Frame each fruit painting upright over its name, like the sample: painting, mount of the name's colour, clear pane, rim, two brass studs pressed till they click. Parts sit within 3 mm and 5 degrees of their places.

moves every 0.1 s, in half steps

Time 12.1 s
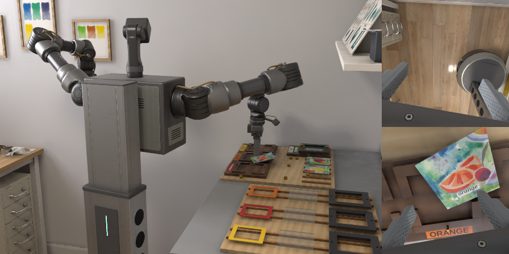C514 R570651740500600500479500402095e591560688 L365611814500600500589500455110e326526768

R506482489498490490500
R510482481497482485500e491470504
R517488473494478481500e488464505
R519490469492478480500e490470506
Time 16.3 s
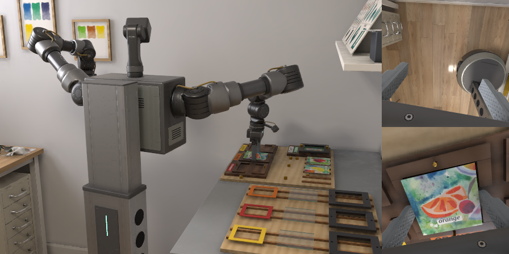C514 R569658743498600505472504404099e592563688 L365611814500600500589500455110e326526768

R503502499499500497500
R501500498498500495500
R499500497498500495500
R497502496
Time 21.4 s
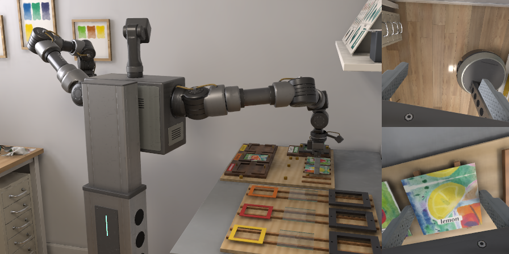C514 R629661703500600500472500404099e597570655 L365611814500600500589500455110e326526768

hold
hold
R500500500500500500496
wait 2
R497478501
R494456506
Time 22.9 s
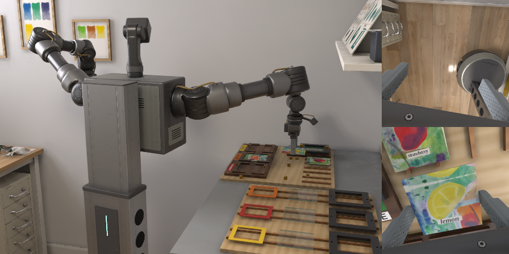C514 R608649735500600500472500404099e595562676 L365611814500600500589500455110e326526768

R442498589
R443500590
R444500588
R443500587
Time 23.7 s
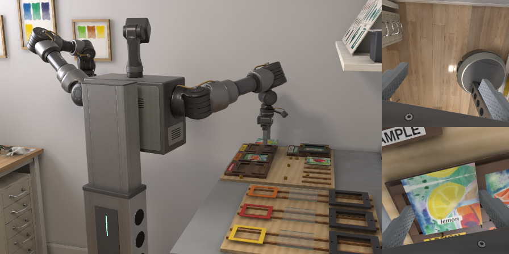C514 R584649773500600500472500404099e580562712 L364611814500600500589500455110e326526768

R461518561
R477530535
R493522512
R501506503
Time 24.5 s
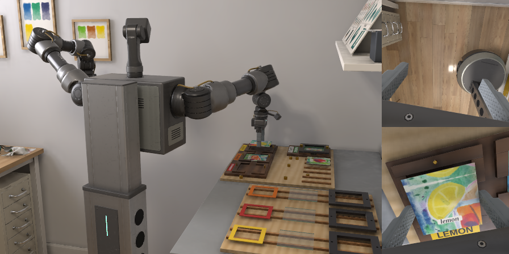C514 R580654780500600501472501404099e574566721 L364612814500600500589500455110e326526768

R499526502509500505500
R501522498507500504500
R501510498
R503504499
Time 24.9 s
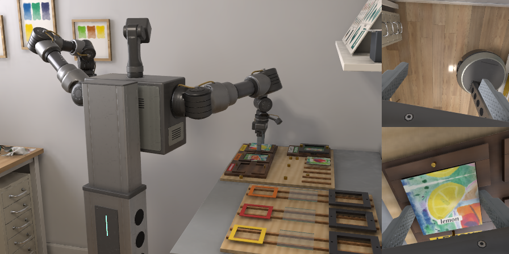C514 R580658779498600505472504404099e576569718 L365611814500600500589500455110e326526768

hold
R502502501499500497500
R503502499498500495500
R500502496500500496500
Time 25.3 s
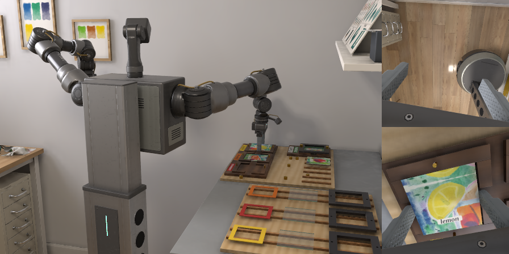C514 R580658780500600504472504404099e576569719 L365611814500600500589500455110e326526768

R498500495499500497500
R500502496496500498500
R498504499493500501500
R498510499
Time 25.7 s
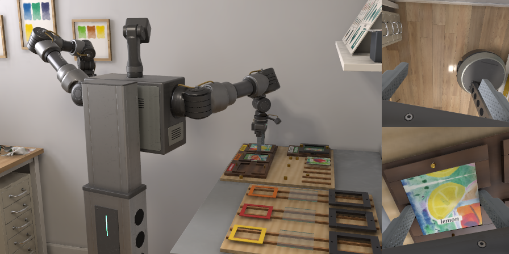C514 R580659779500600501472501404099e575569720 L364611814500600500589500455110e326526768

R498512499497500501500
hold
hold
R501502498500500500500
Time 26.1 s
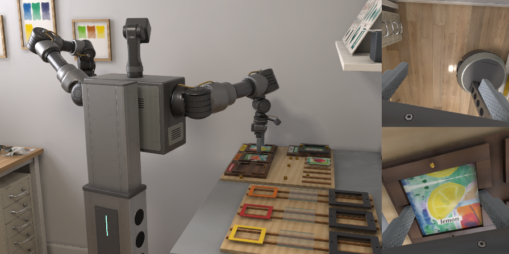C514 R580660779500600500472500404099e574570721 L364611814500600500589500455110e326526768

hold
hold
R501502498500500500510
R501502498500500500508
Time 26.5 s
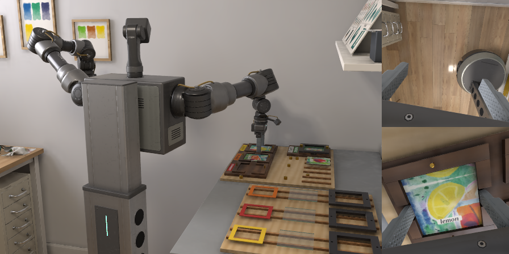C514 R580660779500600500472500404108e574570721 L364611814500600500589500455110e326526768

hold
hold
hold
hold
R501480503
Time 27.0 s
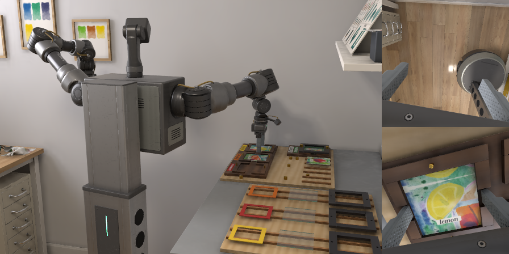C514 R580660779500600500472500404107e574570721 L364611814500600500589500455110e326526768

R505460498
R520446483
R539450464500500500503
R561468449
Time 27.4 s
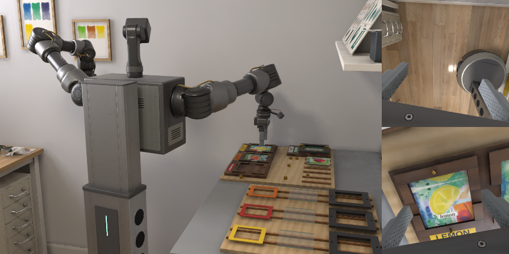C514 R583652777500600500472500404107e577564717 L364612815500600500589500455110e326526768

R576488438
R582500435e534494448
R582500435e531490446
R580500434
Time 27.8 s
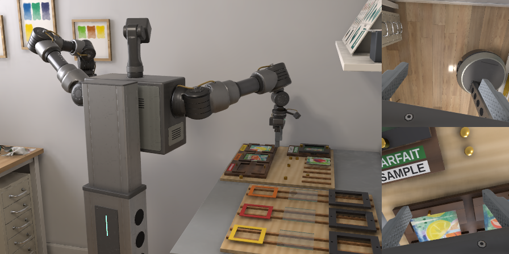C514 R601649762500600500472500404110e584562705 L365611814500600500589500455110e326526768

R576500434
R578500433
R580500434
R579500436
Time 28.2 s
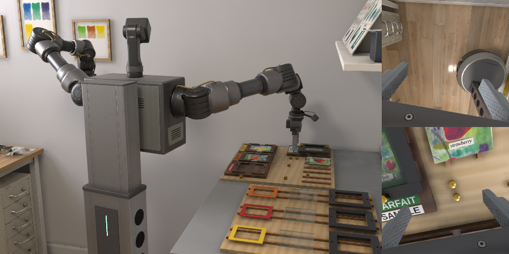C514 R615649750500600500472500404110e589563696 L364611814500600500589500455110e326526768

R579500436
R577504436
R572510441
R552524457
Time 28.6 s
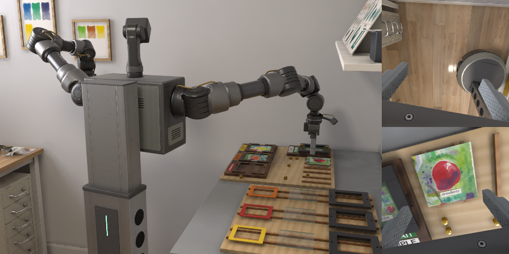C514 R634650734500600500472500404110e591566692 L364611814500600500589500455110e326526768

R527534478
R511526492
hold
hold
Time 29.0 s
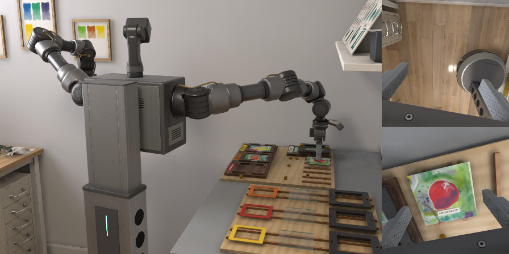C514 R638655731500600500472500404110e591570692 L365611814500600500589500455110e326526768

hold
R500516500
R501530503
R501530503
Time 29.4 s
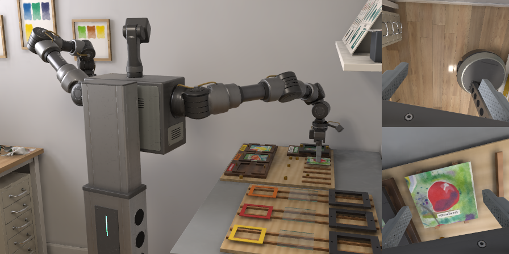C514 R638658731500600500472500404110e591572693 L364611814500600500589500455110e326526768

R499522502
R500510500
R499504497e504508497
Re504506497
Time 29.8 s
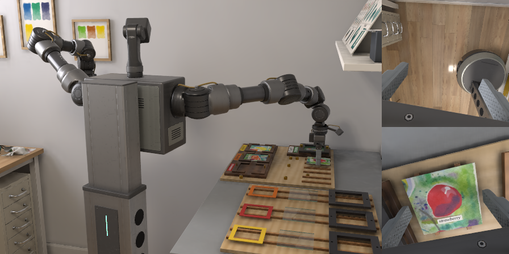C514 R638661732500600500472500404110e591574693 L364611814500600500589500455110e326526768

hold
hold
R500500500500500500486
hold
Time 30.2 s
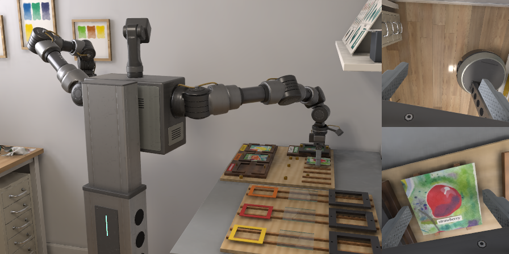C514 R638661732500600500472500404109e591574693 L365611814500600500589500455110e326526768

hold
hold
hold
hold
R500476500500498500496
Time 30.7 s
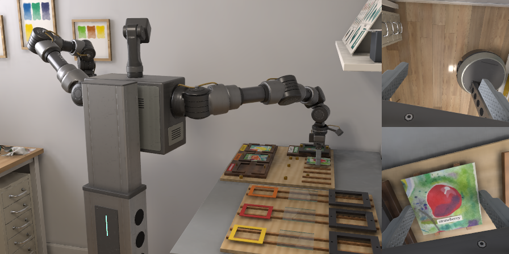C514 R638661732500600500472500404099e591574693 L365611814500600500589500455110e326526768

R494452499
R466442496500498500500
R433448494500498500500
R407466492500496500500
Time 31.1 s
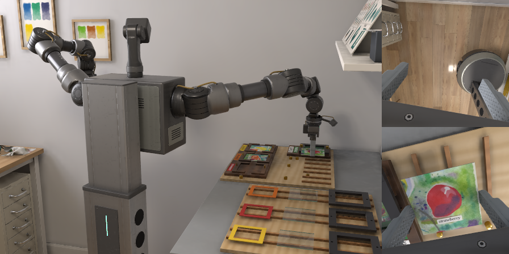C514 R628650731501600500474501403099e593566684 L365611814500600500589500455110e326526768

R395488490499494502500
R390498490501494503500e509490444
R387502490501494503500e505486457
R387502490499494502500e501488476
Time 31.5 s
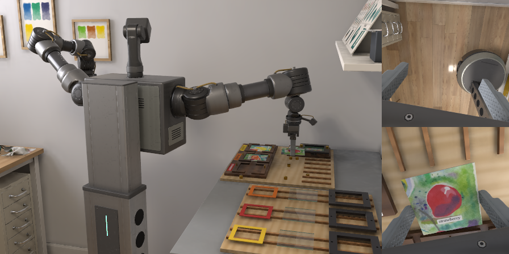C514 R608649729501600501478501403099e596563671 L365611814500600500589500455110e326526768

R386500489499494502500
R386500489499494502500
R387502488499494502500
R387504488498494504500e495492522
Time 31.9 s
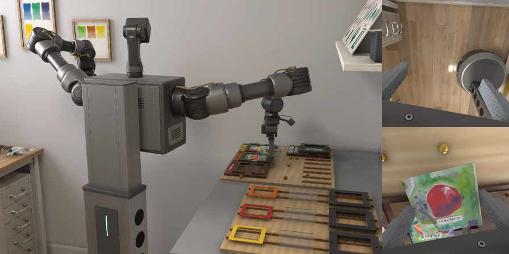C514 R584649727501600501482501402099e596562670 L365611814500600500589500455110e326526768

R387502490498494504500e489472533
R387500490499494502500e486470544
R390500490499496502500e483480554
R407500492499496502500
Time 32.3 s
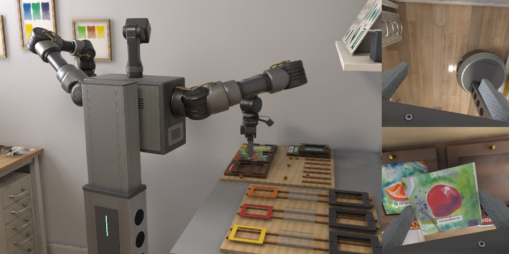C514 R561649725501600501486501401099e593557679 L364611814500600500589500455110e326527768

R431502493
R463502497499498502500
R488502498
hold
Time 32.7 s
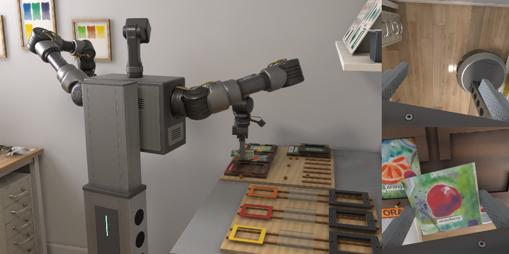C514 R552649724501600500488500401099e591556685 L365611814500600500589500455110e326527768

hold
B500500499
B500500489
B500500472
